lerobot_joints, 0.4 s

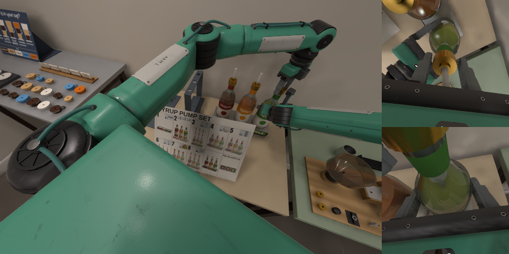R joints 98 15 -126 91 -148 44 -79, 737 -5 169, 74 22 -63, 28 -96 0, 82. L joints 95 4 -94 52 96 -89 114, 738 -5 294, 0 -1 -100, 91 -41 1, 45. Torso joints 628. Base. Head 35 54. Camera 117 42 689, 47 33 -82, 57 -82 0
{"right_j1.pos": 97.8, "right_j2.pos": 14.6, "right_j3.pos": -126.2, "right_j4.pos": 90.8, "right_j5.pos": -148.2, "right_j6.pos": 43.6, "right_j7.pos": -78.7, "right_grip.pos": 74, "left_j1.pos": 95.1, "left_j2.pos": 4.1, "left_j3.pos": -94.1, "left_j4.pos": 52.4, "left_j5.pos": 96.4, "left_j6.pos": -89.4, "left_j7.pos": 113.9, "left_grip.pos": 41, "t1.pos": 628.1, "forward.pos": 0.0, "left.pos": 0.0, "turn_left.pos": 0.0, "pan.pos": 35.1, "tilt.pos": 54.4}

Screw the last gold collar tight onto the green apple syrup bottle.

{"right_j1.pos": 97.8, "right_j2.pos": 14.7, "right_j3.pos": -126.2, "right_j4.pos": 90.8, "right_j5.pos": -148.2, "right_j6.pos": 43.5, "right_j7.pos": -78.7, "right_grip.pos": 65, "left_j1.pos": 95.1, "left_j2.pos": 4.1, "left_j3.pos": -94.1, "left_j4.pos": 52.2, "left_j5.pos": 96.5, "left_j6.pos": -89.5, "left_j7.pos": 114.0, "left_grip.pos": 5, "t1.pos": 628.0, "forward.pos": 0.0, "left.pos": 0.0, "turn_left.pos": 0.0, "pan.pos": 35.0, "tilt.pos": 54.4}
